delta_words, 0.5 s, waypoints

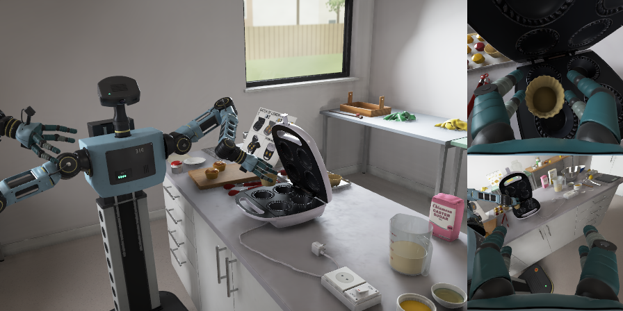R -545 294 1116, 91 41 7, -2 22 -98, 112, tips 19 -66 131, 19 66 131, -19 66 131, -19 -66 131. L 127 547 1467, 82 56 13, 16 0 -99, 65, tips 19 41 131, 19 -41 131, -19 -40 131, -19 41 131. Base. Camera 700, -1 30 95, 100 5 0

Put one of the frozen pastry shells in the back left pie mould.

R right 0 L right 5 up 1 near 15 cw 4t500500500i500500500m500502500r500497501 B500500500
